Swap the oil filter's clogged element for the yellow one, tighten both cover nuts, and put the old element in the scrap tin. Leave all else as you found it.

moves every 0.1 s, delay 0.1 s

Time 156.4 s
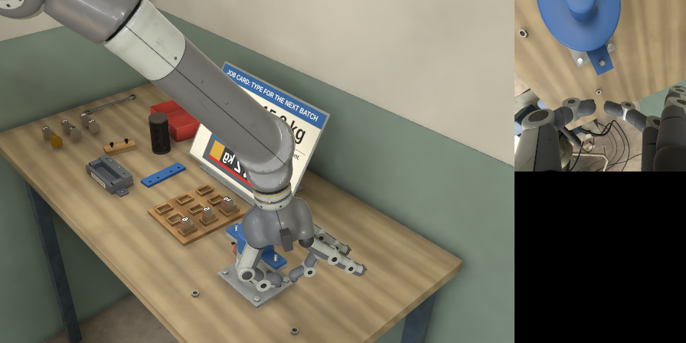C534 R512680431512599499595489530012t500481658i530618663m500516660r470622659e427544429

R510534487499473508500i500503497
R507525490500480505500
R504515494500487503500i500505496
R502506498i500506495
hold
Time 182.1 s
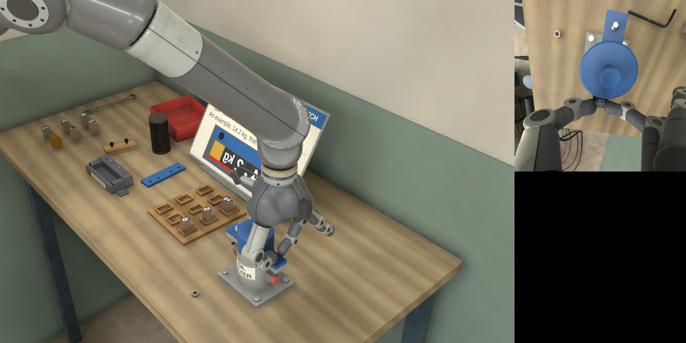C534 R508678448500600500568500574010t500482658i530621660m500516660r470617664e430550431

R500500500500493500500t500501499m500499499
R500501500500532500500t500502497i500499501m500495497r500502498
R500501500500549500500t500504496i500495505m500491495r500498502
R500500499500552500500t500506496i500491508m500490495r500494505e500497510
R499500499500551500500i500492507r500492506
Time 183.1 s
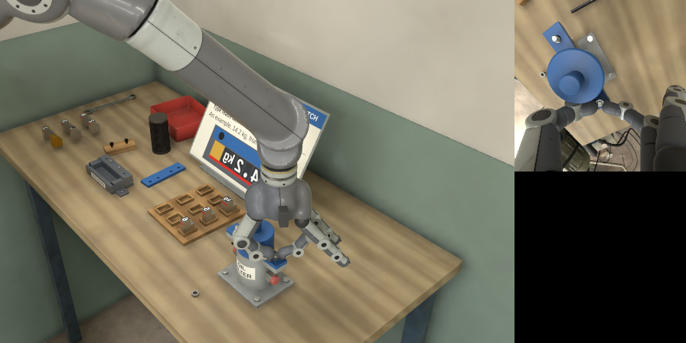C534 R508678448500600500599500516006t500484658i530616664m500513660r470617664e431548437

R500500500500450500500t500497500i500504496r500503498
R500500501500449500500t500506500i500506495m500495500r500506495
R500500501500449500500m500495500
R500500501500456500500m500495500e499505487
R500500500500493500500t500501499m500498499
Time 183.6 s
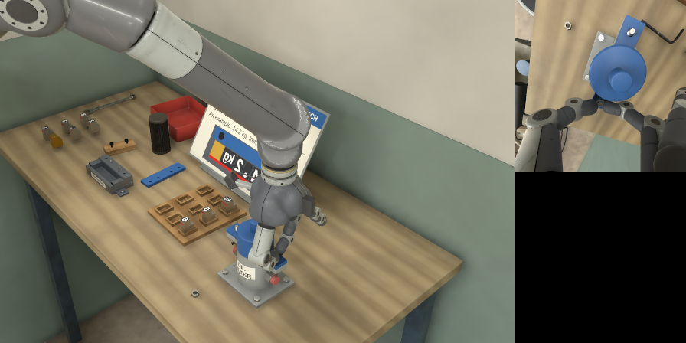C534 R508678449500600500544500590006t500485659i530625657m500513661r470624658e430550430

R500501500500533500500t500503497i500498502m500494497r500499501
R500501500500549500500t500504496i500494505m500491494r500495505
R500501499500551500500t500506496i500491508m500490494r500492507
R500500499500551500500i500492507r500492506
R500500499500547500500i500492506m500490495r500492506e500496511
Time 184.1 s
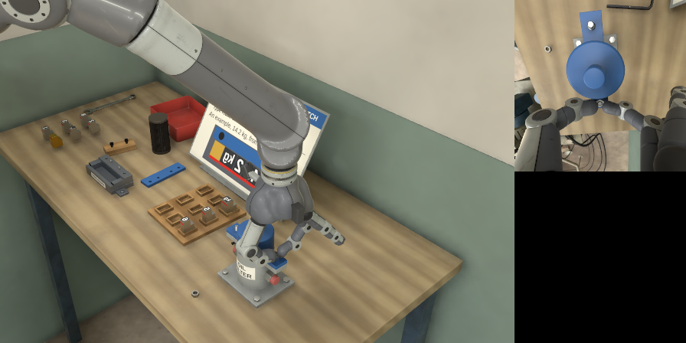C534 R508678448500600500585500553005t500484658i530619662m500513660r470620661e430549433

R500500499500529500500i500492506r500492506
Rr500492505
Ri500498501r500493505
hold
Rt500505497m500492496r500497502
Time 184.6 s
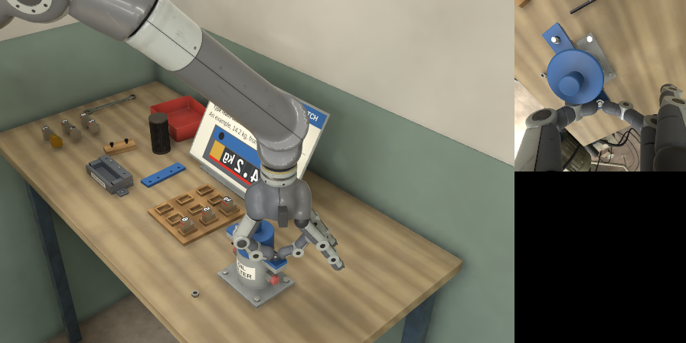C534 R508678448500600500599500510005t500484658i530608670m500513660r470607671e431548437

R500500500499501500500t500502499m500497499r500500499
R500501500499497500500t500499500m500501500r500502498
R501501500500478500500t500498500i500500501m500502500r500503498
R501501500501459500500t500496500m500504500
R500500500500451500500i500501500
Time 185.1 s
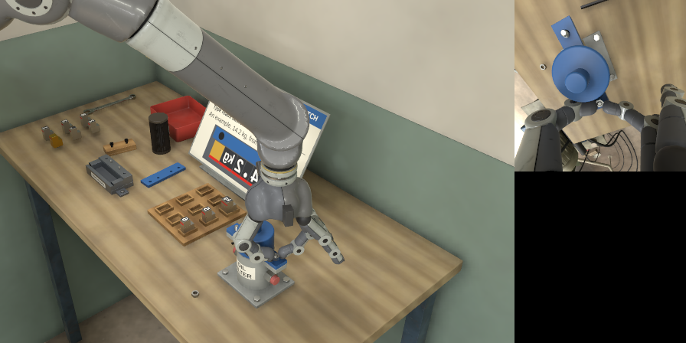C534 R508678448500600500595500533008t500483658i530609670m500514660r470608670e431549436

R500500501500449500500t500501500i500516487m500495500r500517487
R500500502500449500500m500495500e499506484
R500500501500456500500m500495500
R499500499500493500500t500502499i500504496m500499499r500504496
R499500499500532500500t500503498i500497503m500496497r500499501
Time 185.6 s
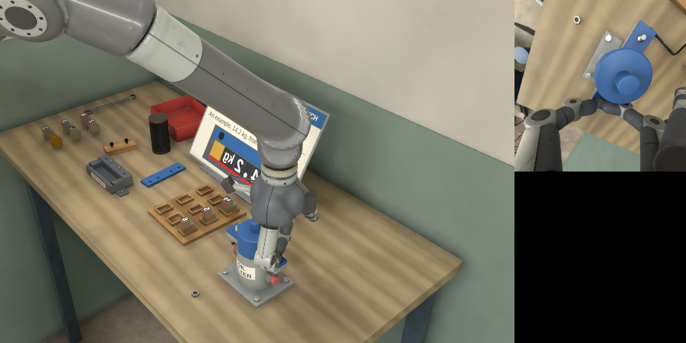C534 R508678449500600500537500593007t500483658i530624658m500513661r470624658e430551428

R499501499500549500500i500493506r500496504
R500501499500552500500t500504498i500492506m500494497r500493506
R500500499500552500500
R499500499500547500500t500503499i500497502m500495498
R500500499500529500500t500501499i500502499m500499499r500502499
